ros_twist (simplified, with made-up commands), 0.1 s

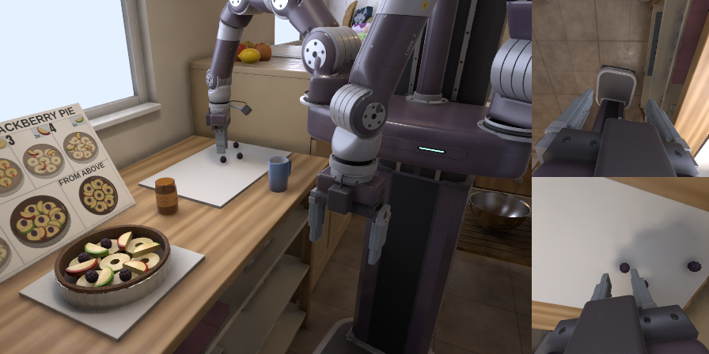R -23 -604 68, 0 1 -100, -84 -54 -1, 37. L 349 2 143, 0 0 -100, 0 -100 0, 94. Base. Camera 849 201 502, -74 -53 -42, -59 81 0

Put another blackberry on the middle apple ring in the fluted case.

right_twist: {linear: {x: -0.021, y: -0.008, z: -0.020}, angular: {x: 0.00, y: 0.00, z: 0.00}}
right_gripper: {position: 0.037}
left_twist: {linear: {x: 0.000, y: 0.000, z: 0.000}, angular: {x: 0.00, y: 0.00, z: 0.00}}
left_gripper: {position: 0.094}
cmd_vel: {linear: {x: 0.000, y: 0.000}, angular: {z: 0.00}}
